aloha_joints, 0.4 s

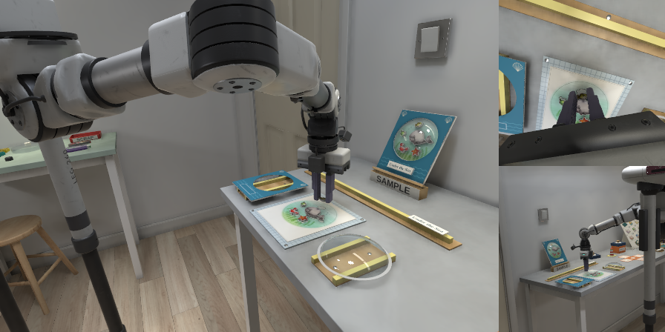R joints 32 101 -108 100 -82 70 15, 736 133 36, 1 0 -100, 77 -64 1, 20. Torso joints 655. Base. Camera 564 -495 357, 0 94 -34, 100 -3 -8
[0.561, 1.768, -1.886, 1.754, -1.436, 1.230, 0.260, 0.18, 0.655, 0.000, 0.000, 0.000]

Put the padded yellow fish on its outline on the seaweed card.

[0.567, 1.765, -1.891, 1.767, -1.444, 1.220, 0.283, 0.15, 0.655, 0.000, 0.000, 0.000]
